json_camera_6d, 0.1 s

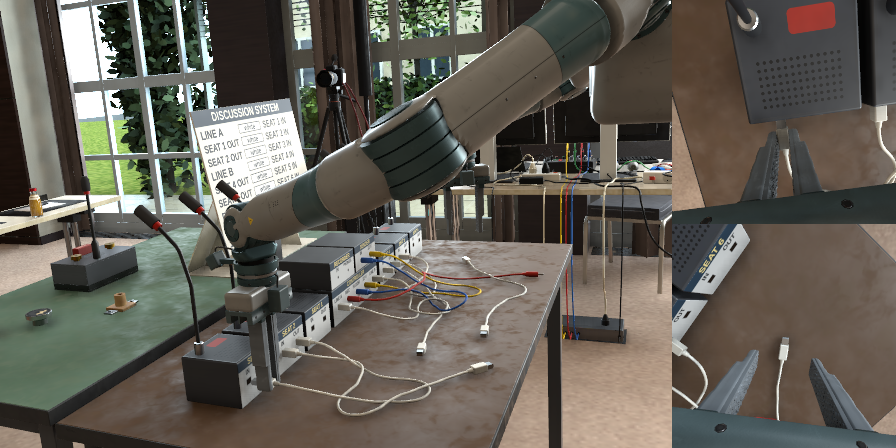R 340 12 1808, 7 98 21, 99 -9 10, 68. L -109 252 1104, 8 97 21, 41 -22 89, 14. Base. Camera 516, -8 -97 -21
{"right": {"position": [0.340, 0.012, 1.808], "rotation": [-0.122, -0.201, 0.972, 0.990, -0.094, 0.104], "gripper": 0.068}, "left": {"position": [-0.109, 0.252, 1.104], "rotation": [-0.911, -0.016, 0.412, 0.405, -0.222, 0.887], "gripper": 0.014}, "base": [0.000, 0.000, 0.000]}

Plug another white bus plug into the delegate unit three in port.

{"right": {"position": [0.340, 0.012, 1.808], "rotation": [-0.122, -0.201, 0.972, 0.990, -0.094, 0.105], "gripper": 0.068}, "left": {"position": [-0.111, 0.252, 1.105], "rotation": [-0.911, -0.016, 0.412, 0.405, -0.222, 0.887], "gripper": 0.000}, "base": [0.000, 0.000, 0.000]}
